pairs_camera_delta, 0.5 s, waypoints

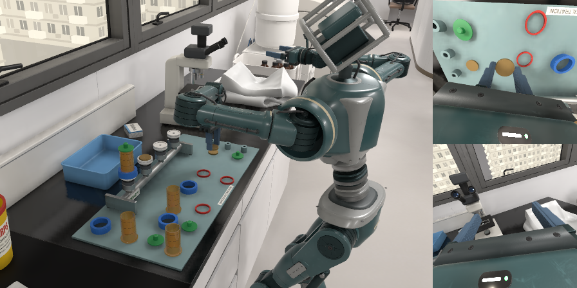R 259 -409 1860, -81 -28 51, 58 -36 73, 110. L -12 1 1562, -1 89 46, -53 39 -75, 39. Base. Camera 1662, 3 -89 -45

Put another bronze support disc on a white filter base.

R: position x=+0 y=+0 z=+0 | L: position x=-128 y=-92 z=+16 rotation rx=+0.0 ry=-14.9 rz=-7.2 grip=-10 | base forward=+0 left=+0 turn_left=+0.0
